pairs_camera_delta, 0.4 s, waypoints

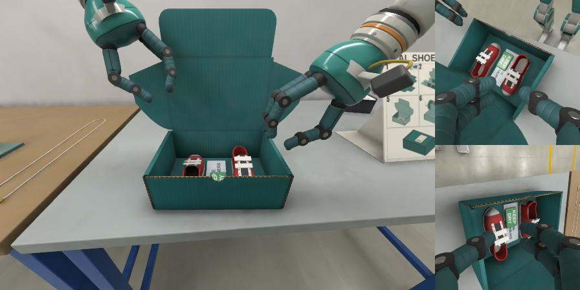R 110 -18 273, -57 70 43, -82 -49 -30, 29, tips 0 -24 145, 12 23 146, -12 22 147. L -112 -103 298, 48 83 28, -81 54 -22, 28, tips 0 23 145, 12 -22 147, -12 -22 147. Base. Head 0 32. Camera 1061, 0 -85 -52

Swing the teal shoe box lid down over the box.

R: position x=+0 y=+0 z=+0 grip=+1 thumb thumb_x=+0 thumb_y=+0 thumb_z=+0 index index_x=+0 index_y=+1 index_z=+0 middle middle_x=+0 middle_y=+0 middle_z=+0 | L: position x=-28 y=-33 z=-14 rotation rx=-9.7 ry=-3.1 rz=-22.5 grip=+1 thumb thumb_x=+0 thumb_y=+1 thumb_z=+0 index index_x=+0 index_y=+0 index_z=+0 middle middle_x=+0 middle_y=-1 middle_z=+0 | base forward=+0 left=+0 turn_left=+0.0
